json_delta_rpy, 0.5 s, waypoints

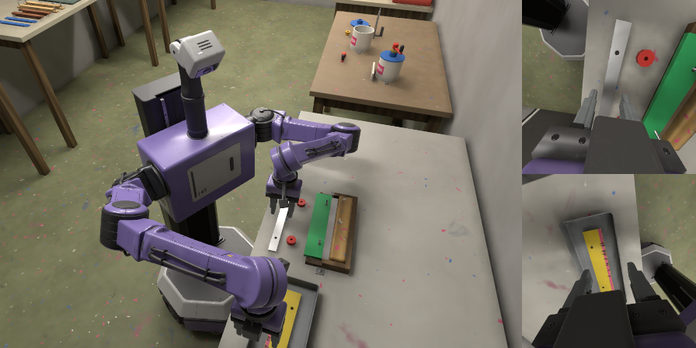R 610 -240 135, 0 0 -100, -87 -50 0, 64. L 360 73 48, 0 0 -100, 83 56 0, 42. Base. Camera 822 -431 871, -53 48 -70, 66 75 1

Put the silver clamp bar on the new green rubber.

{"right": {"position": {"x": 0.2, "y": 0.3, "z": 0.0}}, "left": {"position": {"x": 0.1, "y": -0.7, "z": -34.4}, "rotation": {"roll": 0.0, "pitch": 0.1, "yaw": -0.4}}}
